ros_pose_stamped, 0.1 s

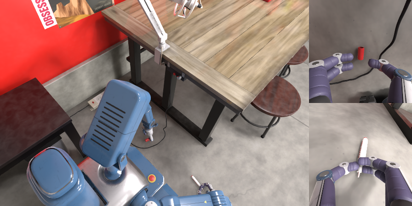R 481 -325 13, 14 81 -57, 94 6 33, 1, tips 0 -12 130, 12 3 128, -12 9 131. L 467 194 62, 0 0 -100, -26 -97 0, 31, tips 0 25 130, 12 -23 131, -12 -23 130. Camera -26 -311 1491, 43 40 -81, 71 -70 3
right_pose: {position: {x: 0.4814, y: -0.3249, z: 0.0126}, orientation: {x: -0.549, y: -0.695, z: -0.408, w: 0.220}}
right_gripper: {position: 0.0006}
right_thumb: {thumb_x: 0.0000, thumb_y: -0.0116, thumb_z: 0.1295}
right_index: {index_x: 0.0115, index_y: 0.0027, index_z: 0.1280}
right_middle: {middle_x: -0.0115, middle_y: 0.0094, middle_z: 0.1314}
left_pose: {position: {x: 0.4668, y: 0.1938, z: 0.0618}, orientation: {x: -0.991, y: 0.131, z: 0.000, w: 0.001}}
left_gripper: {position: 0.0310}
left_thumb: {thumb_x: 0.0000, thumb_y: 0.0251, thumb_z: 0.1295}
left_index: {index_x: 0.0115, index_y: -0.0231, index_z: 0.1309}
left_middle: {middle_x: -0.0115, middle_y: -0.0231, middle_z: 0.1305}

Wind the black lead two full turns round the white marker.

right_pose: {position: {x: 0.4814, y: -0.3249, z: 0.0126}, orientation: {x: -0.549, y: -0.696, z: -0.408, w: 0.220}}
right_gripper: {position: 0.0000}
right_thumb: {thumb_x: 0.0000, thumb_y: -0.0074, thumb_z: 0.1268}
right_index: {index_x: 0.0115, index_y: 0.0034, index_z: 0.1281}
right_middle: {middle_x: -0.0115, middle_y: 0.0034, middle_z: 0.1279}
left_pose: {position: {x: 0.4662, y: 0.1939, z: 0.0603}, orientation: {x: -0.991, y: 0.131, z: 0.000, w: 0.001}}
left_gripper: {position: 0.0307}
left_thumb: {thumb_x: 0.0000, thumb_y: 0.0248, thumb_z: 0.1294}
left_index: {index_x: 0.0115, index_y: -0.0229, index_z: 0.1305}
left_middle: {middle_x: -0.0115, middle_y: -0.0226, middle_z: 0.1301}
